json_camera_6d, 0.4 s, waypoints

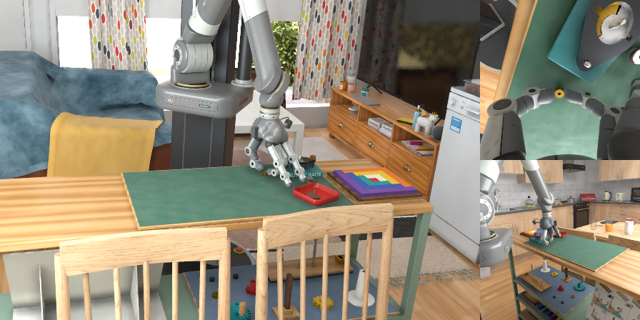R 77 37 1739, -5 94 34, 68 28 -68, 18, tips 0 -21 158, 30 125 157, 0 19 160, -30 125 157. Base. Camera 1494, 6 -94 -35
{"arm": {"position": [0.077, 0.037, 1.739], "rotation": [0.734, -0.194, 0.651, 0.677, 0.285, -0.679], "gripper": 0.018, "thumb": [0.000, -0.021, 0.158], "index": [0.030, 0.125, 0.157], "middle": [0.000, 0.019, 0.160], "ring": [-0.030, 0.125, 0.157]}, "base": [0.000, 0.000, 0.000]}

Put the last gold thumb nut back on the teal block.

{"arm": {"position": [0.077, 0.036, 1.740], "rotation": [0.734, -0.194, 0.651, 0.677, 0.284, -0.679], "gripper": 0.007, "thumb": [0.000, -0.019, 0.157], "index": [0.030, 0.125, 0.157], "middle": [0.000, 0.014, 0.159], "ring": [-0.030, 0.124, 0.157]}, "base": [0.000, 0.000, 0.000]}
